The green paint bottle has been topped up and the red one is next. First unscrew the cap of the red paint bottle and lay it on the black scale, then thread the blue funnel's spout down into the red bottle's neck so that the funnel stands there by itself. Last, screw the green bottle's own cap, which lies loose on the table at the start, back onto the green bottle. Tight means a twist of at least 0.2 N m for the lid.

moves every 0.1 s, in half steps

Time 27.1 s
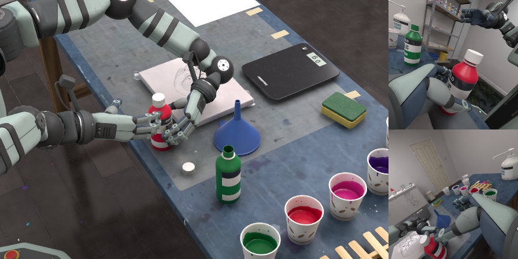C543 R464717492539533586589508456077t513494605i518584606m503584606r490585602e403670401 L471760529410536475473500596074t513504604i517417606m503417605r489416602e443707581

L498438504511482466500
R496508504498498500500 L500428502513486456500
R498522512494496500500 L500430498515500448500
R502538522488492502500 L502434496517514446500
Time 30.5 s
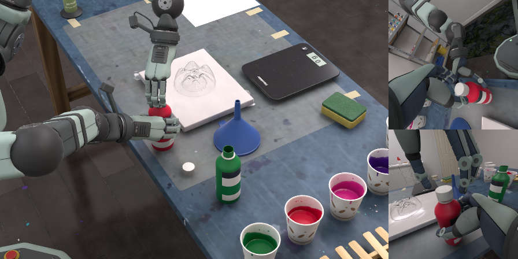C543 R471757527522558578596500473059t513503605i518574606m503574606r490573602e423690438 L470737529500600500521500598047t513489605i517429606m503430605r489429602e419650574

Rt500503500i500496500m500495500r500495500 L498516498t500497500m500501500r500501500
Rt500503500i500496500m500495500r500495500 L498514498t500503500i501501500
Rt500503500i500496500m500495500r500495500 L498512498
Rt500503500i500496500m500498500r500495500 L498508498i500501500
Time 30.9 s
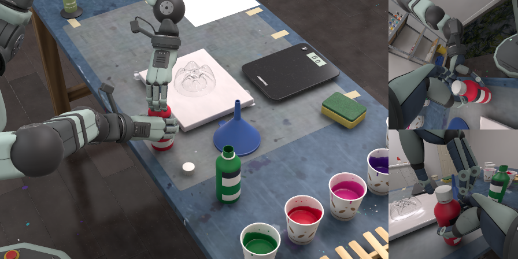C543 R471757527522558578596500473051t513506605i517570606m503569606r490567602e423690438 L471740529500600500521500598047t513490605i518430606m503430605r489430602e420651573

Rt500503500i500496500m500501500r500495500 L496504498
Rt500499500i500495500r499500500
R496502498t500506500i500497500m500497500r500499500
R498506498t501522497i500489498m500492498r500497499
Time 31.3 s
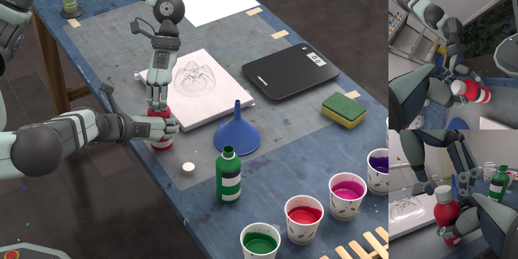C543 R471757527522558578596500473049t513506605i518567606m503569606r489566602e423690438 L470740529500600500521500598048t513491605i517430606m503430605r489430602e421651573

R498508498t502537491i500482496m500488497r501495499
R496510498t503540489i499479495m500488497r500494499
Rt502541487i499477494m500486497
R498508498498500502500
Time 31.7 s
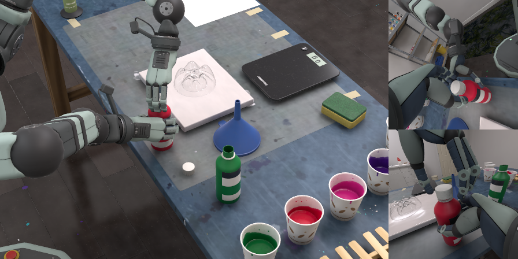C543 R471758527522558578596499473045t515509605i518566605m503568605r489565602e424691438 L470740529500600500521500598048t513491605i517430606m503430605r489430602e421651573

hold
R496508498i499476494
Lt500498500i500501500m500502500r500502500
Lt500495500i500504500m500505500r500505500
L496500500r500505500
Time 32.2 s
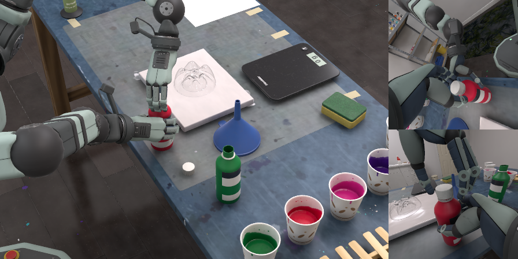C543 R471758527522559578596500473045t515509605i518566605m503568605r489565602e423691438 L470740529500600500521500598043t513488605i517432606m503433605r489433602e421651573

Lt500495500i500505500m500505500r500505500
Rt500540487r501494499 Lt500496500i500505500m500505500r500505500
Lt500496500i500506500m500505500r500505500
Lt500496500i500506500m500505500r500505500
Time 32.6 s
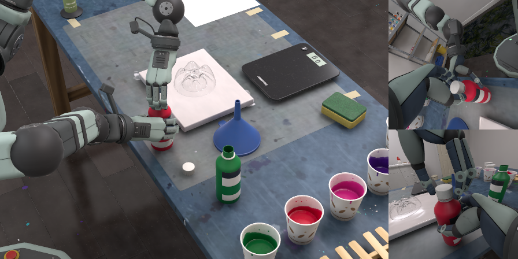C543 R471758527522559578596500473045t515509605i518566605m503568605r490565602e423691438 L470740529500600500521500598032t513484605i517439606m503439605r490439602e421651573

Lt500496500i500506500m500505500r500505500
Lt500496500i500506500m500505500r500505500
Lt500495500i500507500m500505500r500505500
Lt500495500i500501500m500505500r500505500
